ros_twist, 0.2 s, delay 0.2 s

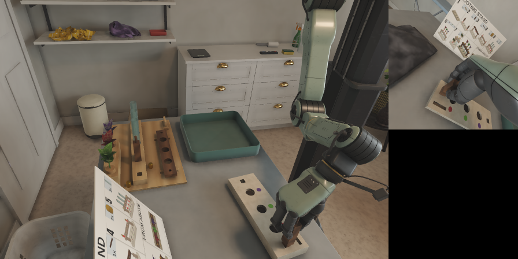R 212 569 110, -1 0 -100, 92 39 -1, 19, tips 20 36 148, 31 74 150, 8 74 150, -14 52 68. Base. Camera 459 975 671, 4 -83 -56, -100 -7 3

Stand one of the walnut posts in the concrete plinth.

twist: {linear: {x: 0.000, y: 0.000, z: -0.048}, angular: {x: 0.00, y: 0.00, z: 0.00}}
gripper: {position: 0.004}
thumb: {thumb_x: 0.000, thumb_y: 0.000, thumb_z: 0.000}
index: {index_x: 0.000, index_y: 0.000, index_z: 0.000}
middle: {middle_x: 0.000, middle_y: 0.000, middle_z: 0.000}
ring: {ring_x: 0.000, ring_y: 0.000, ring_z: 0.000}
cmd_vel: {linear: {x: 0.000, y: 0.000}, angular: {z: 0.00}}
